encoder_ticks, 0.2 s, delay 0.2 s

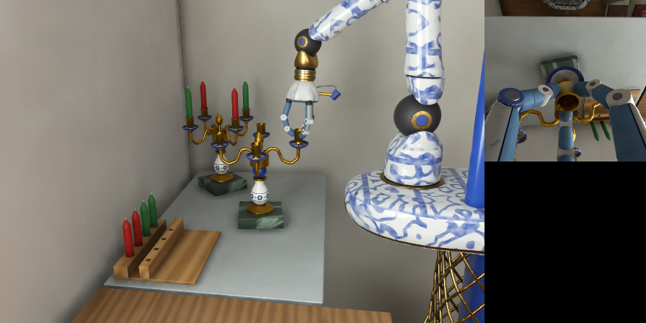R joints -4 -4 -22 129 6 52 -84, 362 -78 1077, 7 9 -99, 47 87 11, 20, tips 0 -15 145, 16 11 146, -16 10 146. Torso joints 586. Base. Camera 258 1178 1395, 21 -93 -30, -98 -21 -3
2007,2006,1794,3514,2116,2644,1096,20,0,-15,145,16,11,146,-16,10,146,586,0,0,2048

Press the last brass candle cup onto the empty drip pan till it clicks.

2009,2009,1793,3517,2118,2638,1091,43,0,23,113,-29,-16,94,30,-17,94,586,0,0,2048
